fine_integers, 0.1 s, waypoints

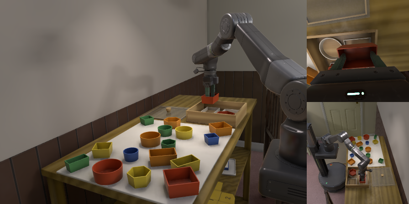R 544 -513 927, 0 0 -100, 2 -100 0, 77. Base. Camera 70 786 1243, 54 -81 -24, -84 -54 -6
54411,-51285,92721,-31404,-310,64,7717,0,0,0

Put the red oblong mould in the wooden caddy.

54411,-51285,90721,-31404,-305,64,7931,-4,-16,1
